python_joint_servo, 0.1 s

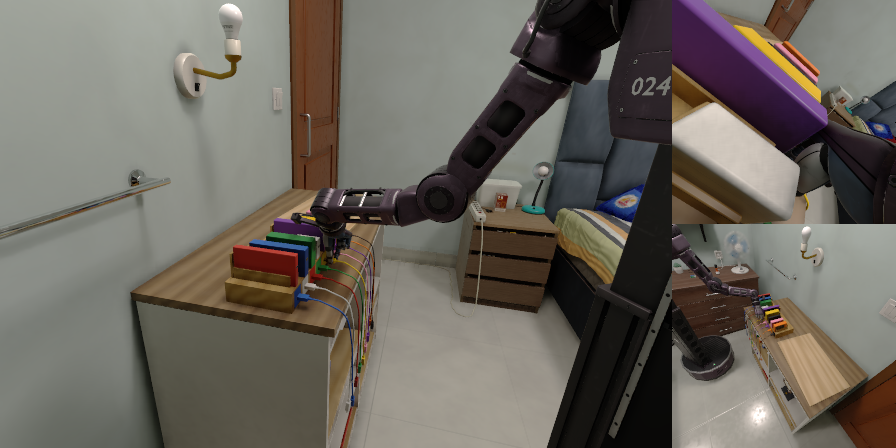R joints 12 20 47 57 -33 -71 86, 263 -580 812, 3 -3 -100, -59 -81 1, 10, tips 11 28 104, 19 50 105, 4 52 105, -8 36 47, -18 35 43. Torso joints 821. Base. Camera 521 219 1214, -30 -89 -34, -95 31 3
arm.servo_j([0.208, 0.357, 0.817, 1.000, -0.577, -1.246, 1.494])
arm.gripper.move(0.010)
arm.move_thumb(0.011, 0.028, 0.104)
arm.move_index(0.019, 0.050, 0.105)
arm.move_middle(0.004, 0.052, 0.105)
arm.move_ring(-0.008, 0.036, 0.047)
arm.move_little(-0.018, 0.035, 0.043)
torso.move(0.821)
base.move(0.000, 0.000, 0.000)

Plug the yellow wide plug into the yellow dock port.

arm.servo_j([0.224, 0.362, 0.809, 0.979, -0.587, -1.244, 1.505])
arm.gripper.move(0.000)
arm.move_thumb(0.020, 0.059, 0.089)
arm.move_index(0.017, 0.035, 0.099)
arm.move_middle(0.004, 0.038, 0.099)
arm.move_ring(-0.008, 0.036, 0.046)
